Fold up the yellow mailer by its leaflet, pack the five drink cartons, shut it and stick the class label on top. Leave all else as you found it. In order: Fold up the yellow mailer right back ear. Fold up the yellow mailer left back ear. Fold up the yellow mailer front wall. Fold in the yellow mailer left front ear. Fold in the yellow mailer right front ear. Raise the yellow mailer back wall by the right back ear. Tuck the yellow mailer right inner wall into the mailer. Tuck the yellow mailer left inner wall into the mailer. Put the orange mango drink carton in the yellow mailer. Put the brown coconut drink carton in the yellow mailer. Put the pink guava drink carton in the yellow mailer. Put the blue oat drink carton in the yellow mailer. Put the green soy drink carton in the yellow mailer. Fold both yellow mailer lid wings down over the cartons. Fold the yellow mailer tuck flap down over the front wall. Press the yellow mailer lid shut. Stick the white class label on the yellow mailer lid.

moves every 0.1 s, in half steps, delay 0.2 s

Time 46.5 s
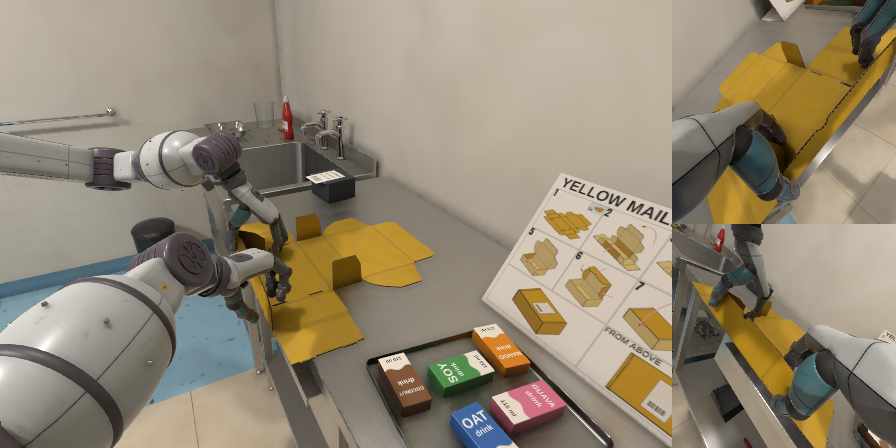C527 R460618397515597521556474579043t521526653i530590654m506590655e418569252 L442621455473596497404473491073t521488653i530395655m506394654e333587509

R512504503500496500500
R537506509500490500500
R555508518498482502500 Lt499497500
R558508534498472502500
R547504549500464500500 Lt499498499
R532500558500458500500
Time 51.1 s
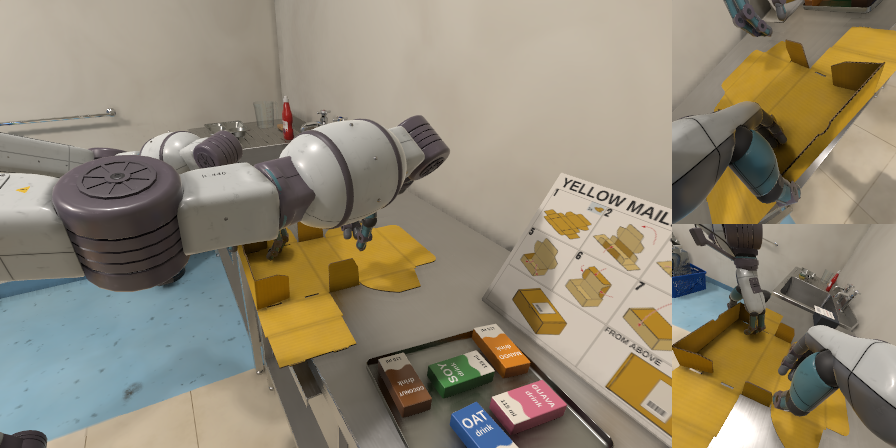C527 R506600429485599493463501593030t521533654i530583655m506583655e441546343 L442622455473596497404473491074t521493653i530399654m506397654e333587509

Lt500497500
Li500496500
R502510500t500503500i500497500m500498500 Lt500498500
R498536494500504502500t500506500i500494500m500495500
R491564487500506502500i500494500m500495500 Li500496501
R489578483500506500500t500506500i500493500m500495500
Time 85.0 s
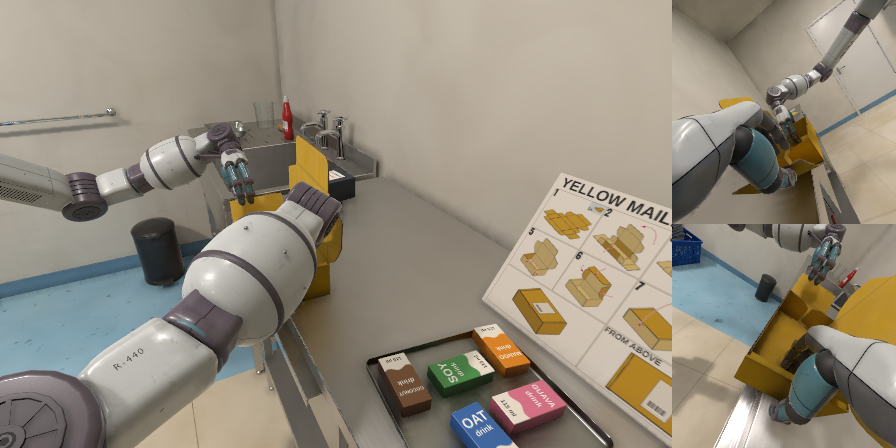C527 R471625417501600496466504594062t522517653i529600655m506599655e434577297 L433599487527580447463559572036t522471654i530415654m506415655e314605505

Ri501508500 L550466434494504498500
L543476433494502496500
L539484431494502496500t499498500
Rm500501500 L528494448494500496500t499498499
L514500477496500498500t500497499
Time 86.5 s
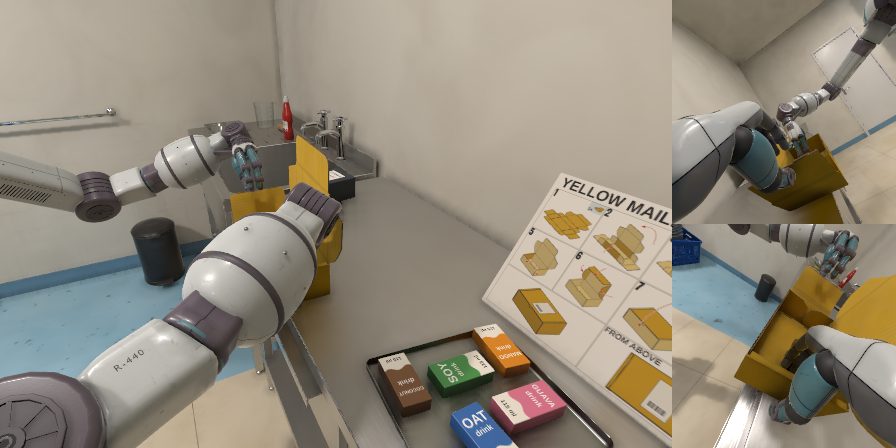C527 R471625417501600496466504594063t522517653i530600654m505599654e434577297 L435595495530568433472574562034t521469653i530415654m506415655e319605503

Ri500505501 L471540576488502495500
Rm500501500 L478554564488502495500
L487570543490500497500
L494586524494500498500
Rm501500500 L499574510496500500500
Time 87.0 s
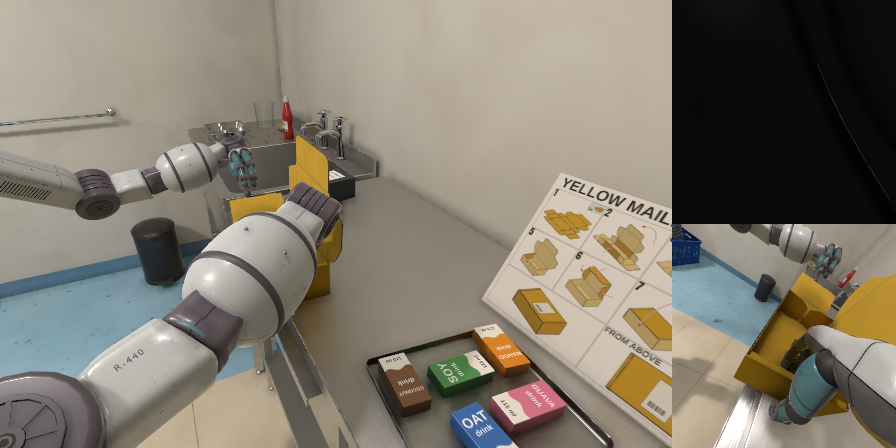C527 R471625417501600496467504594063t522517653i530600655m505599654e434577297 L428604511534558426477582553034t521469653i530415654m506415655e320605503

L502538504
Ri500505501
hold
hold
hold
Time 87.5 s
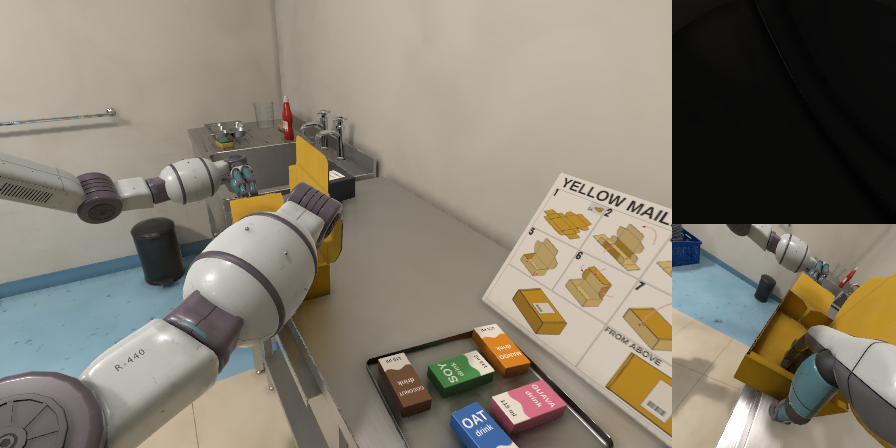C527 R471625417501600496466504594063t522517653i530600655m506600654e434577297 L427615513534555424477583551034t521469653i530415654m506415655e321606502

hold
L504502500
hold
hold
hold
L513498481500502500500
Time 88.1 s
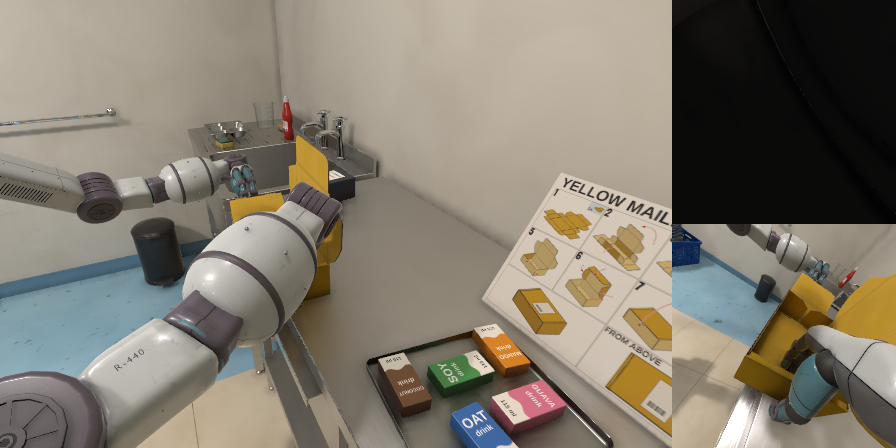C527 R471625417501600496466504594063t522517653i530599655m506600654e434577297 L427615513534556425477583551034t521469653i530415654m506415655e321606502

L523494460e497512492
L527494450e495516488
Ri501505500 L525492452e495518486
L523476454
L523462454500500500500
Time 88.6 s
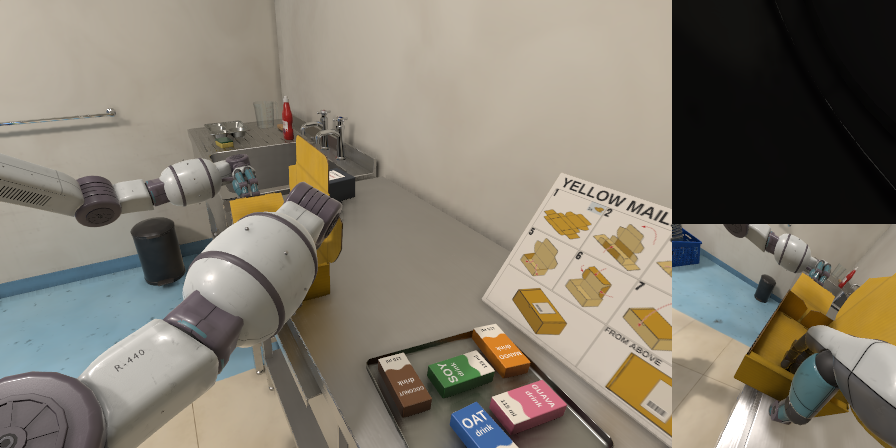C527 R471625417501600496466504594063t522517653i530600655m506600654e434577297 L432612504533556424477583552034t521469653i530415654m506415655e321609499

L525458450502500502500
L526464444506500502500
L526474440508500503500
Ri500504501m499500501 L528482438508498503500
L528496438m500500499e503510488
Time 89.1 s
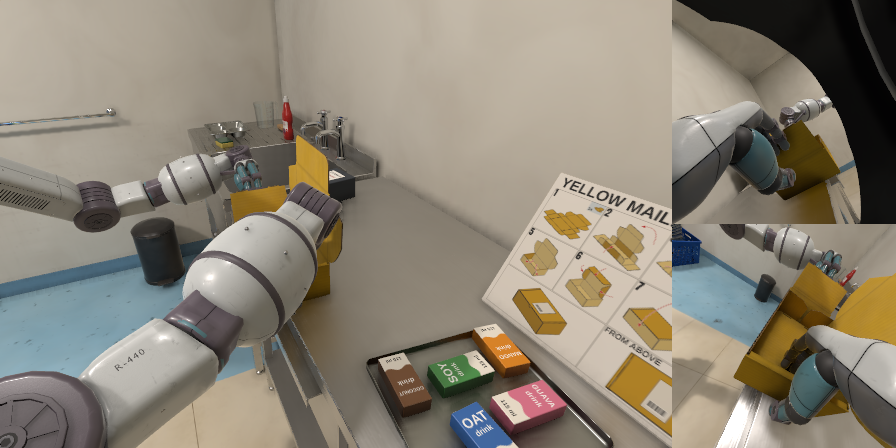C527 R471625418501600496467504594063t522517653i530600654m506600654e434577297 L437603489532561427476580555034t521469653i530415654m506415655e321611497

L528508438502500500500e507512483
L530518438e510518477
L528524442
L518518465
hold
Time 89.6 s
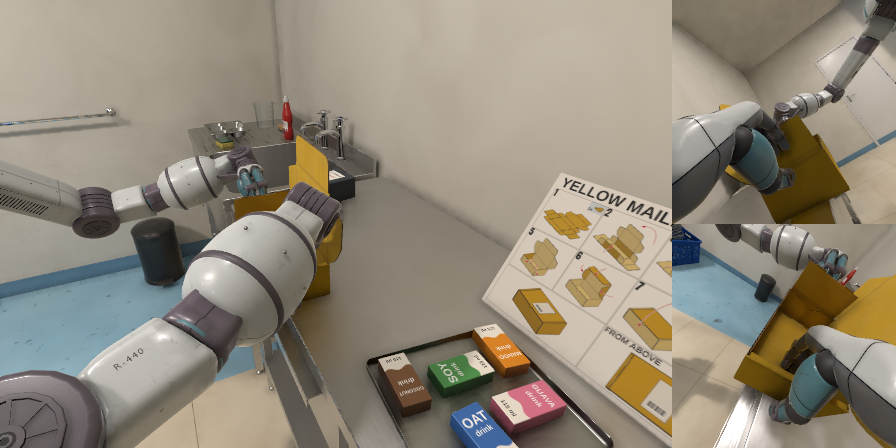C527 R471625418501600496466504594062t522517653i530599655m506599655e434577297 L444604473532563429475578558033t521469653i530416654m506415654e323615492

Li500498501
Li500497501
hold
Rm500501500 L506506498502500502500i500496501
L509506485510500505500
L514506473521500511500
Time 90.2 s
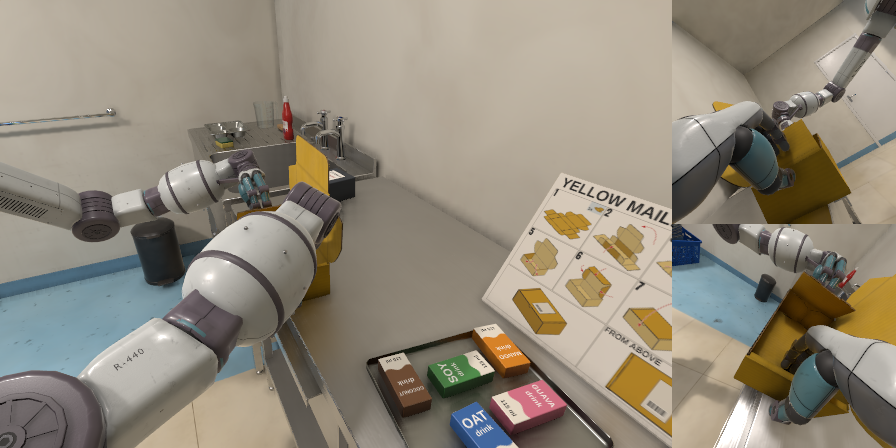C527 R471625418501600496466504594062t522517653i530599655m506599655e434577297 L445605471532563429475578558033t521469653i530416654m506415654e323616491

L514508475531500514500i500496501
L511510483535500516500
L507512491537498515500m500500501
L508518493537498515500i499500500
L508520493537500515500t501500501i500502500
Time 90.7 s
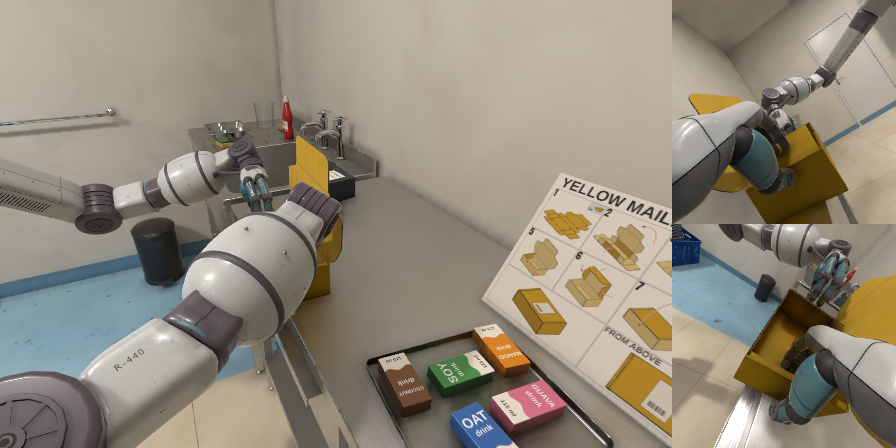C527 R471625418501600496467504594063t522517653i530599655m506600654e434577297 L446607466524581446467559574035t521469653i530413655m506415654e325609497

L508520493535500516500i500502499
L509520491535500518500
L508520493533500516500
L506516498523500510500t500500499
Le505488508
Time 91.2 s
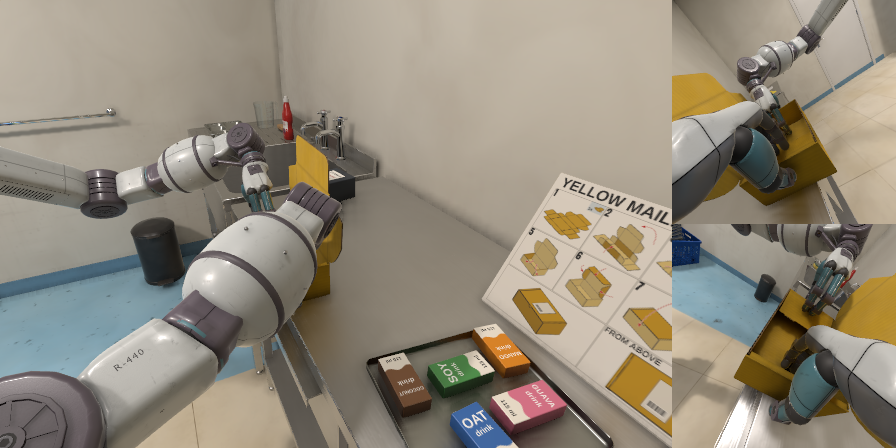C527 R471625418501600496467504594063t522517653i530599655m506600654e434577297 L447611465511596476461526588034t522469654i530415654m506414654e330600502

hold
hold
hold
L504522500515500507500
L502540500529500514500
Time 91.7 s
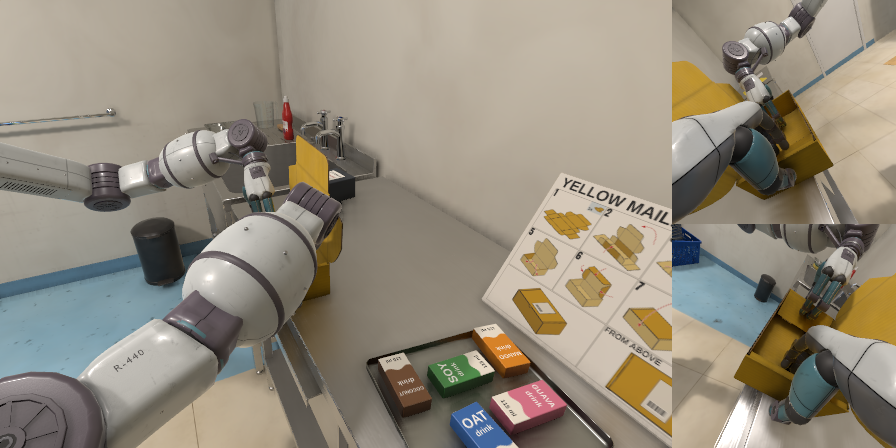C527 R471625418501600496467504594063t522517653i530599655m506600654e434577297 L447613465508598483460519590035t522469653i530415654m506414655e331599503

L502548500531500514500t500495499i500503499m500503499
L502546504525500512500
L502530504515500507500i500503500
Rm500499500 Lt500498500
Lt500498500i500502500
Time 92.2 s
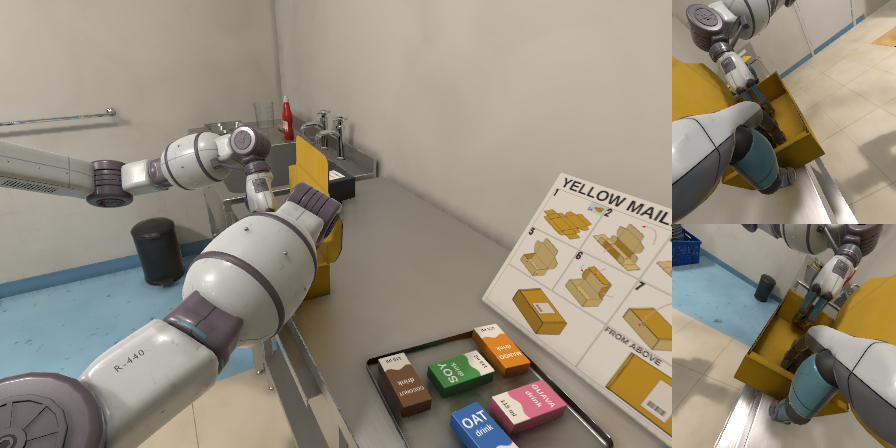C527 R471625417501600497467504594063t522517653i530600655m506600654e434577297 L447622465498600504459496591030t522465652i530416654m506415654e335596502

hold
Ri501503500
L502506506498500500500
L501504508494500498500t500498500i500503500m500502500
Ri500503501m500500501 L501504510490500497500t500497499
L501502510486500495500t500495499i500506499m500505499
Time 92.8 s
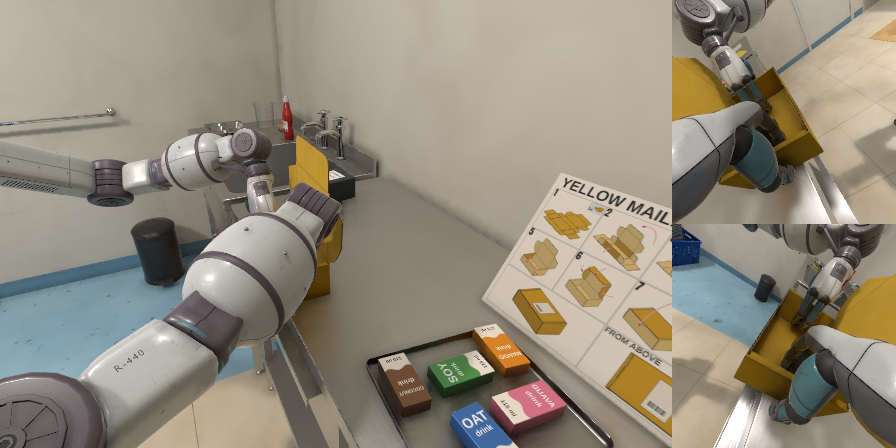C527 R471625418501600497467504594062t522517653i530600654m506599654e434577297 L447622465499600504459496591027t522463652i530416654m506415654e334596502

L501502510485500493500t500495499i500507499m500506499
Ri500503501 L501500510485498493500t500494499i500508498
L501498510486498495500t500494499i500508498m500506499
Ri500503501 L501498510486500495500t501493499i500509498m500507498
L501498508485500493500t501492498i500510498m500508498
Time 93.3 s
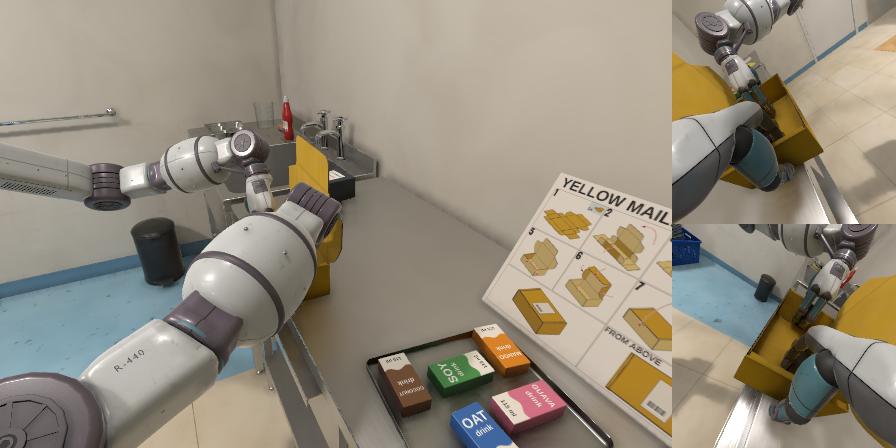C527 R471625418502600497466504594062t522517653i530599655m506599655e434577297 L446622466504600492459509591023t522460652i530417654m506416655e330599502

L501498508t501491497i500511497m500508497
L501498508496500498500t501489497i499511497m501509497
Lt501489497i499512497
L500498506498500500500t501488497i499513497m501510497
Li500513496
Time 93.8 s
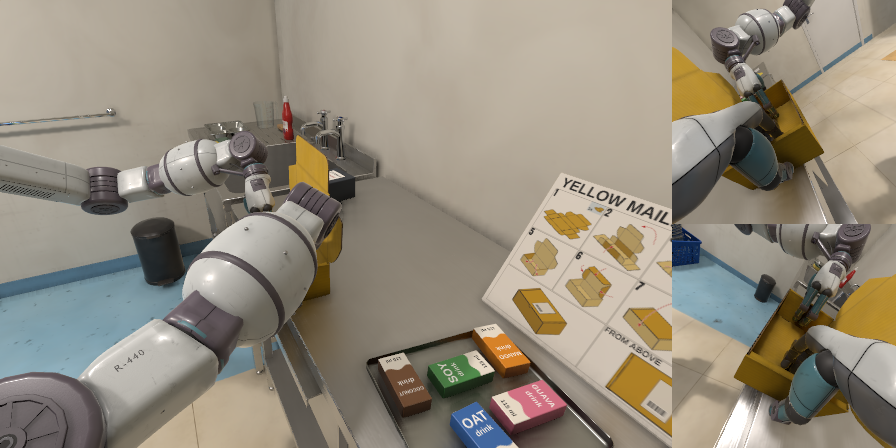C527 R471625418501600497466504594062t522517653i530599655m506599655e434577297 L446622467507599485460517590021t522458651i530418654m506417655e329601502

Lt501487496i500514496
Ri500502500m500501500 Lt502486495m500510496
Lt502484495i500515496m500511496
Lt502483495
L502498504i499514496
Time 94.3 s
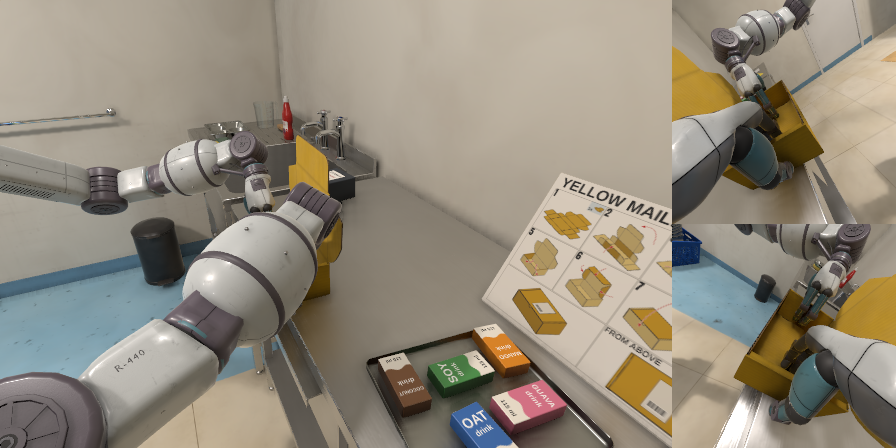C527 R471625418501600497466504594062t522517653i530599655m506599655e434577297 L446622467507599485460517590017t522457651i530421654m506419655e329601502

Lt502482494i499514496m500509497
Lt502481493i499514495m500509497
Lt502480492i500514495m501509497
Ri500503501m500502500 Lt502479492
Lt502479492
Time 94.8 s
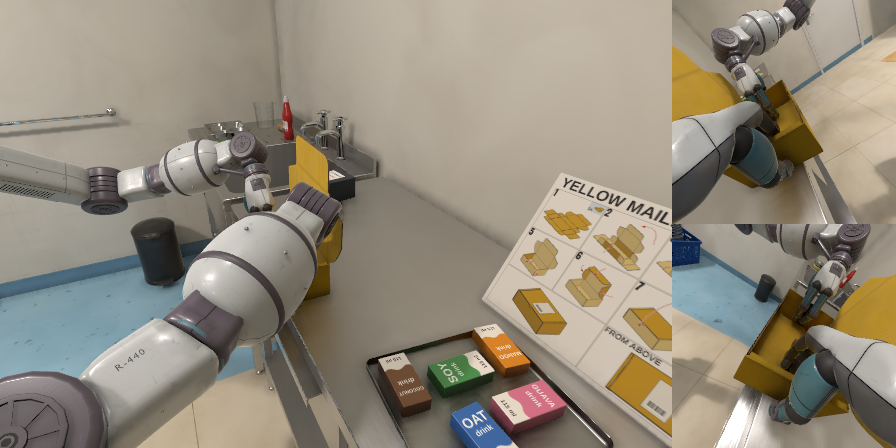C527 R471625418501600496466504594062t522517653i530599654m506598654e434577297 L446622467507599484460517590007t522454651i529427653m506426653e328601502

Lm500505498
L504498500498500500500t502479492i499511497m500506498
L504498500492500497500
Ri500504501 L502500500485500493500t502478492i500512496m500507498
L502500500483500493500
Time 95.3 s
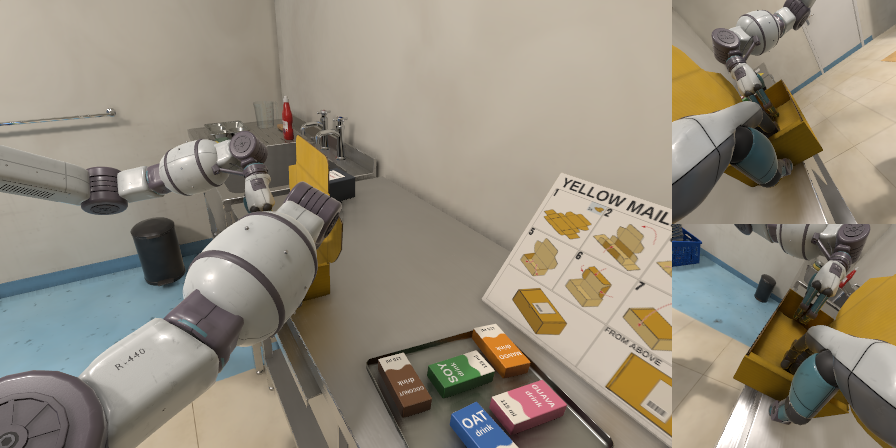C527 R471625418501600496466504594062t522517653i530599655m506600654e434577297 L446622468507598483460518590004t522453651i529429653m506427653e328602502

L502500502483500493500
Rm500499500 L502502502483500493500
L502502500485500493500
L504502498490500497500
Ri500505500
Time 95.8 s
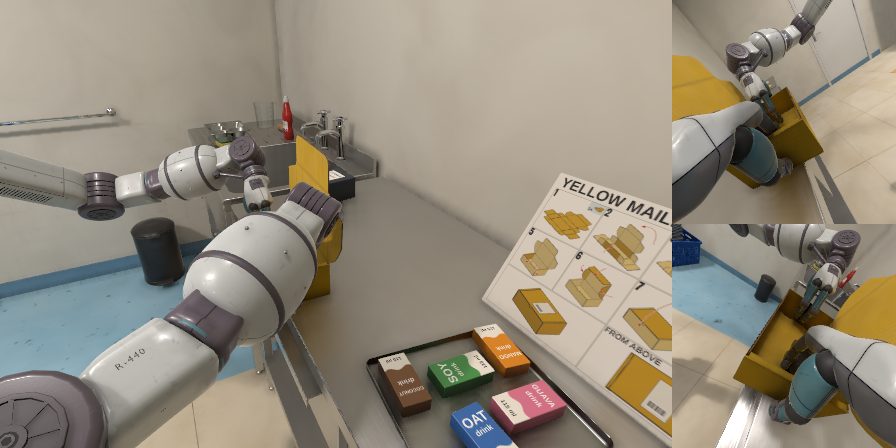C527 R471625418501600496466504594062t522517653i530599655m506600654e434577297 L446622468514594469462534586004t522453652i530429654m506427654e325606500

hold
hold
Ri500505501 L504504496508500503500
L506506494517500507500
L505508492519500509500
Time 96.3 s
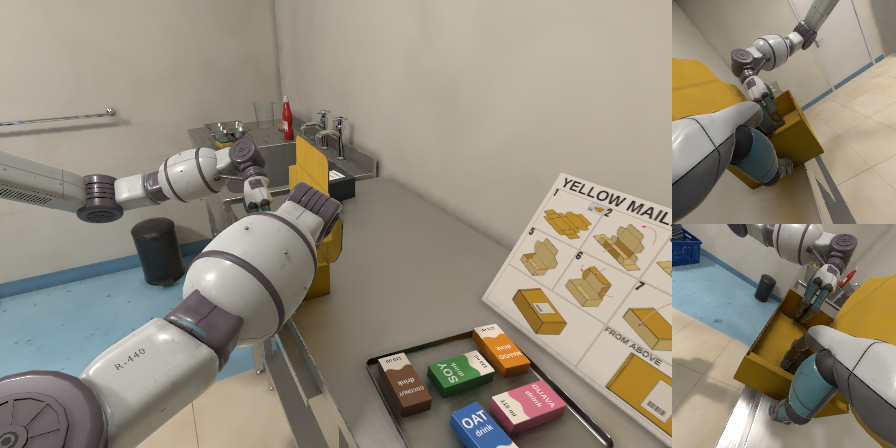C527 R471625418501600496466504594062t522517653i530599654m506599654e434577297 L446622468514594470462533586004t522452651i530428654m506427654e325605500

Ri500505501 L506510494521500511500
L506512494521500511500
L506514494521500511500
L506520494521500511500
L506524496521500511500e516482505
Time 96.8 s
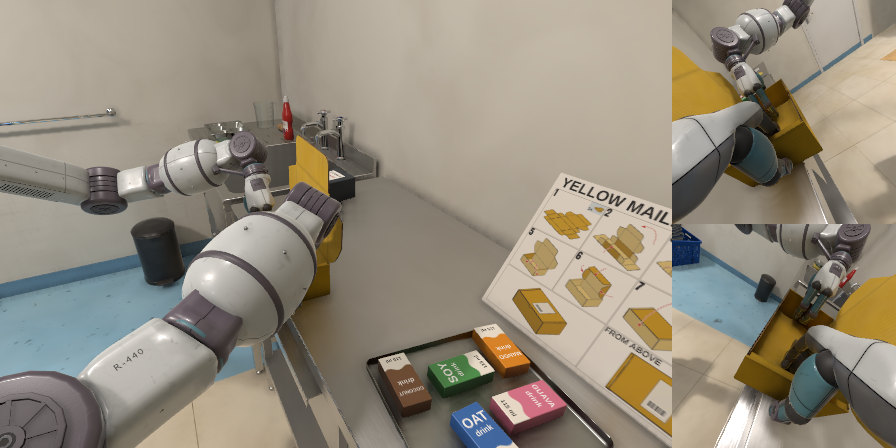C527 R471625417501600496467504594062t522517653i529599655m506599654e434577297 L446622467505599491460510591004t522452651i530429653m506428654e330600502

L506528496519500511500e514484503
L506534496517500509500i499513495m500507497
L504534498510500505500
L504532500504500504500
Ri502504500
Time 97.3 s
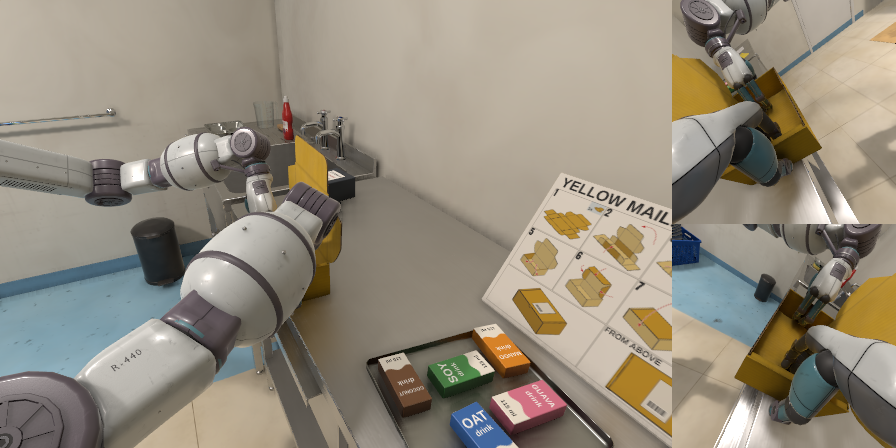C527 R471625417502600496467504594063t522517653i529600655m506599654e434577297 L446622467500600504459496591004t522453652i530430653m506429653e334595503

hold
R504520500t500499500i502505501m500501500
R502496500 L504528502
R502462500 L504522502
R504414502i501501500 L504518500
R506380498i499497499e518440499 L504512500
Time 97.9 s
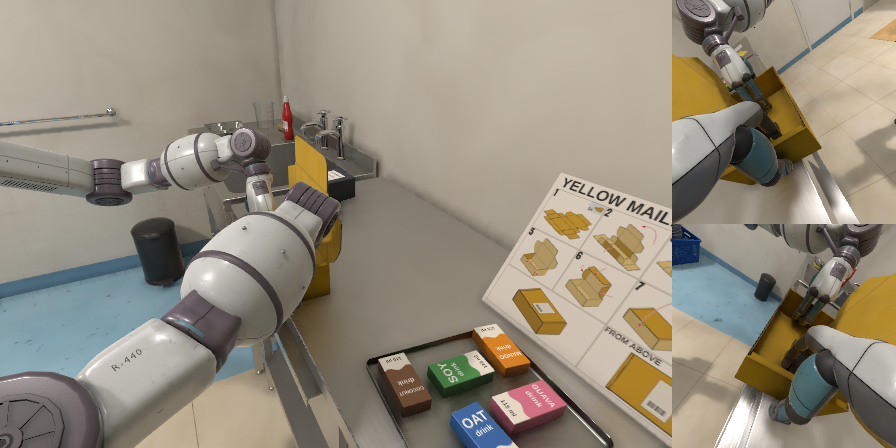C527 R471622417502600494467506594066t522516653i531604656m506600654e435575297 L446622467499600505459495591004t522453652i530430653m506429653e334595503

R514384473500510500500i499496499e512440473 L502508500
R526404440500524500500 L506504502
R538434407504536502500 L521504509500498502500
R546454389506544502500 L539504515500496502500
R554468382506548502500e464476390 L547504519
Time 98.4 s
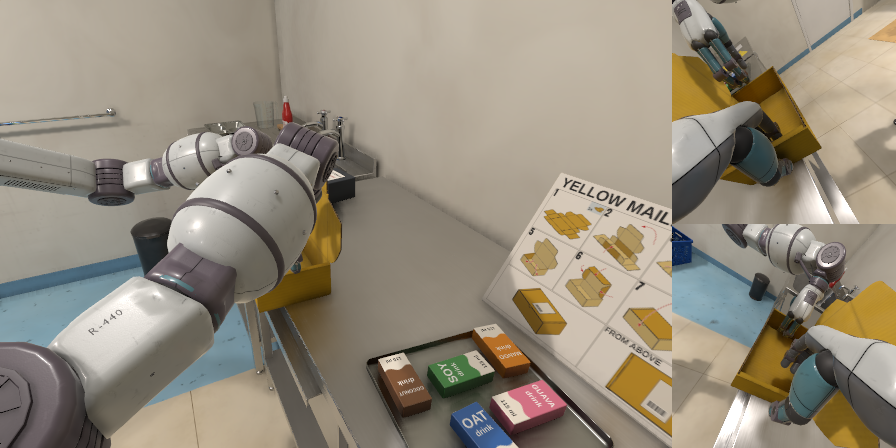C527 R475596409503600494478506597064t522516653i530600655m506600654e436563285 L447622467498600504460495591004t522453652i530430653m506428653e336594503

R562470387506550502500e463472402 L548506521502496500500
R579474402504552502500e471476428 L546506523502496500500
R595480421502554500500e481482455 L546504523502496500500
R615488446502556500500e497486490 L548506523502496500500
R628494467502556498500e511488517 L546506521
